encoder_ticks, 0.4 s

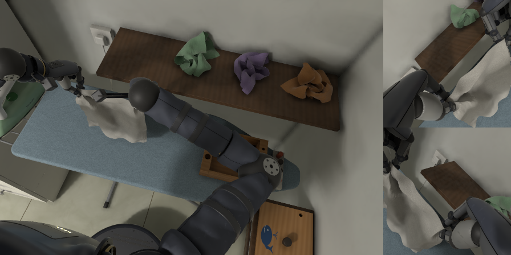R joints 71 35 -70 116 51 -79 58, 513 -41 1162, -4 10 -99, 94 34 0, 0, tips 16 41 125, 26 49 125, 7 49 126, -10 43 56, -22 42 51. L joints 54 47 -49 120 56 -80 41, 512 145 1164, -4 -10 -99, -94 34 0, 0, tips 17 -41 125, 18 -52 126, 6 -44 123, -10 -43 56, -22 -41 51. Torso joints 868. Base. Camera 120 -253 1833, 47 5 -88, 22 -97 7
2850,2446,1253,3365,2633,1149,2709,0,16,41,125,26,49,125,7,49,126,-10,43,56,-22,42,51,2667,2585,1493,3410,2680,1133,2512,0,17,-41,125,18,-52,126,6,-44,123,-10,-43,56,-22,-41,51,868,0,0,2048

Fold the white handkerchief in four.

2841,2445,1245,3351,2620,1159,2705,0,18,66,114,20,37,120,5,36,119,-11,42,56,-21,41,52,2613,2611,1530,3380,2728,1214,2508,0,18,-67,114,20,-37,120,5,-37,119,-10,-43,56,-21,-41,51,868,0,0,2048
